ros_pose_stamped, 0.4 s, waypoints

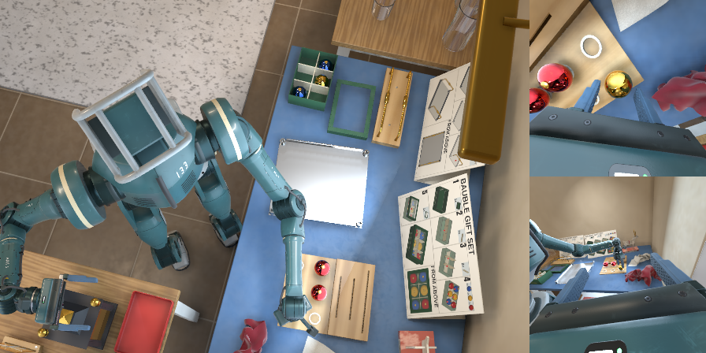R 311 -300 407, 48 88 -7, 88 -48 6, 110. L 547 187 66, 1 1 -100, 6 -100 -1, 60. Base. Camera 623 63 1802, -29 14 -95, 44 90 0
right_pose: {position: {x: 0.3105, y: -0.3005, z: 0.4067}, orientation: {x: -0.618, y: -0.391, z: -0.597, w: 0.330}}
right_gripper: {position: 0.1100}
left_pose: {position: {x: 0.5469, y: 0.1867, z: 0.0659}, orientation: {x: -1.000, y: -0.029, z: -0.003, w: 0.005}}
left_gripper: {position: 0.0596}
base: {forward: 0.0000, left: 0.0000, turn_left: 0.000}

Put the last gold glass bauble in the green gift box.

right_pose: {position: {x: 0.3102, y: -0.3004, z: 0.4063}, orientation: {x: -0.618, y: -0.391, z: -0.597, w: 0.331}}
left_pose: {position: {x: 0.5468, y: 0.1867, z: 0.0559}, orientation: {x: -1.000, y: -0.029, z: -0.004, w: 0.004}}
base: {forward: -0.0001, left: 0.0001, turn_left: 0.000}
